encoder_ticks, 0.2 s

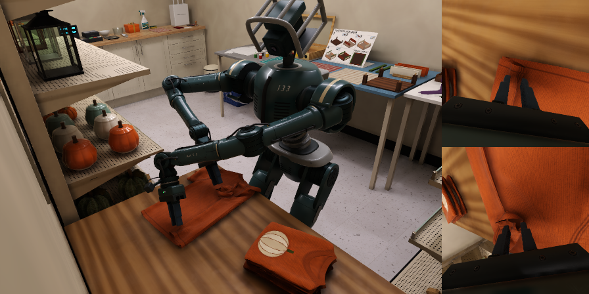R joints 85 52 -114 127 -109 34 76, 341 -70 846, 9 58 -81, 7 -81 -58, 22. L joints 79 -19 -105 30 64 -91 53, 579 5 839, 23 51 -83, 6 -86 -51, 22. Torso joints 375. Base. Camera 935 718 1551, -54 -69 -49, -76 64 -6
3014,2643,746,3498,807,2430,2913,22,2942,1830,853,2388,2781,1012,2656,22,375,0,0,2048

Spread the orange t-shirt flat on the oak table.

3043,2677,739,3513,861,2439,2862,22,2964,1869,888,2460,2797,1023,2688,22,376,0,0,2048
